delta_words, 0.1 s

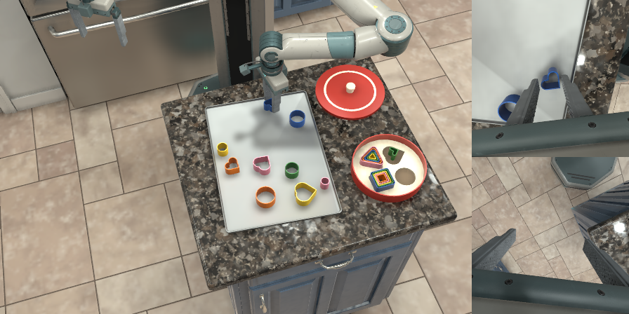R -479 1246 1242, 0 100 0, 94 0 -33, 128. L 33 1449 1119, 0 100 0, -43 0 90, 43. Base. Camera 1481, -5 84 53, 100 6 0

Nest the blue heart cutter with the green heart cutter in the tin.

R right 0 L right 0 close 10
